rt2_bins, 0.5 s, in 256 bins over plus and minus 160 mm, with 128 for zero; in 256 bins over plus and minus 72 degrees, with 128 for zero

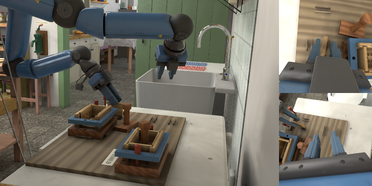R 658 111 208, -26 63 -74, 92 38 0, 30. L 460 183 78, 67 -9 -73, -13 -99 0, 28. Base. Camera 825 -974 397, -22 95 -23, 97 24 4

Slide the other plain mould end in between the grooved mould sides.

0 128 128 128 128 128 128 174 128 128 128 128 128 128 255 128 128 128
